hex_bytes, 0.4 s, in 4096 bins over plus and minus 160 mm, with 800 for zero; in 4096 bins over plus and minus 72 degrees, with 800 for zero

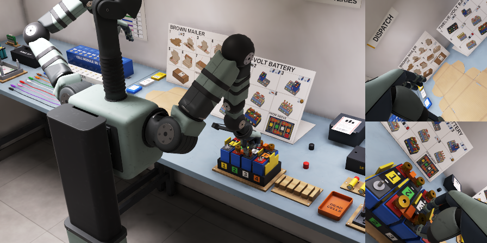R 180 968 1450, 0 100 0, 68 0 73, 5, tips 9 26 104, 17 52 105, 6 37 58, -8 34 52. L -276 686 1843, 0 100 0, -63 0 -78, 81, tips 13 10 103, 18 -89 104, 3 -89 105, -11 -90 102. Base. Camera 1087, -3 50 87, 100 6 0

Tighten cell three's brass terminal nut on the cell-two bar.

8108007FD7F87F99F7FFF8228037F98008008008008017D78008007E77EE800805800800800000800800800800800800800800800800800800800800800
